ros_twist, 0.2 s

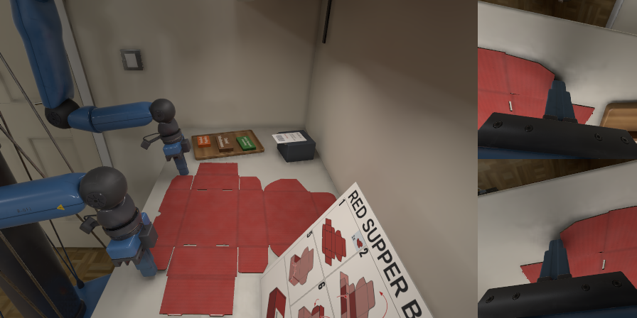R 424 -163 21, 18 0 -98, -8 100 -1, 0. L 392 227 19, 17 2 -98, -8 100 1, 0. Base. Camera 657 -509 518, -9 86 -51, 100 10 -1

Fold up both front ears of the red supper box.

right_twist: {linear: {x: 0.001, y: 0.008, z: 0.039}, angular: {x: 0.23, y: 0.03, z: 0.00}}
right_gripper: {position: 0.000}
left_twist: {linear: {x: 0.002, y: -0.009, z: 0.037}, angular: {x: -0.22, y: -0.02, z: 0.00}}
left_gripper: {position: 0.000}
cmd_vel: {linear: {x: 0.000, y: 0.000}, angular: {z: 0.00}}
